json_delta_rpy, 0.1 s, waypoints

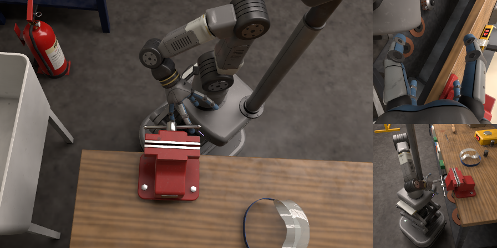R 176 62 899, -3 78 -62, 69 47 55, 126, tips 0 -73 123, 72 0 123, 0 74 123, -72 0 123. Camera 529 250 1854, -31 -18 -93, -72 69 10

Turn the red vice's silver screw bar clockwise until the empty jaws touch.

{"arm": {"position": {"x": 2.1, "y": 0.5, "z": 0.1}, "rotation": {"roll": -0.2, "pitch": 0.3, "yaw": -0.1}, "thumb": {"thumb_x": 0.0, "thumb_y": 0.3, "thumb_z": 0.1}, "index": {"index_x": -0.1, "index_y": 0.0, "index_z": 0.0}, "middle": {"middle_x": 0.0, "middle_y": 10.5, "middle_z": -5.6}, "ring": {"ring_x": 0.1, "ring_y": 0.0, "ring_z": 0.0}}}
